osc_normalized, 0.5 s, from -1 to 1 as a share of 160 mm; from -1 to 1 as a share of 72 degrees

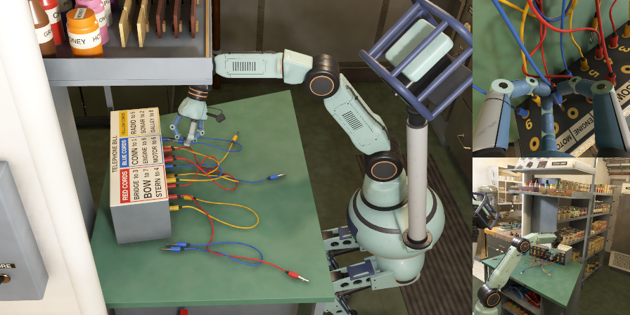R 623 14 82, 26 39 -88, 71 54 45, 7, tips 0 -9 130, 10 10 133, -10 -2 130. Base. Camera 521 1277 1112, -4 -76 -65, -100 3 2

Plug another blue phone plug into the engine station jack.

[0.029, 0.012, 0.001, 0.000, 0.000, 0.014, 0.99, 0.000, 0.000, 0.000, 0.000, 0.000, 0.000, 0.000, 0.000, 0.000, 0.000, 0.000, 0.000]
